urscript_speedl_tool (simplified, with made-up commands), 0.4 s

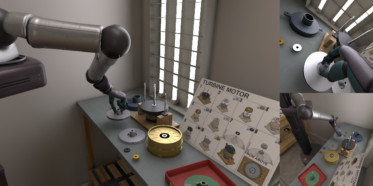R -116 488 1011, -1 100 1, 89 0 46, 14, tips 15 31 125, 24 59 126, 7 62 126, -10 40 60, -21 39 54. Base. Camera 572, 0 37 93, 100 1 0

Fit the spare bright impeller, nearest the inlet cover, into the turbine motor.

speedl(in_tool([-0.022, 0.059, -0.215, -0.01, 0.00, 0.12]), a=5)
rq_move(255)
set_thumb([-0.001, 0.008, -0.003])
set_index([-0.001, -0.005, -0.001])
set_middle([-0.001, -0.006, -0.002])
set_ring([0.000, 0.002, -0.006])
set_little([-0.002, 0.003, -0.005])
set_base([0.000, 0.000, 0.000])
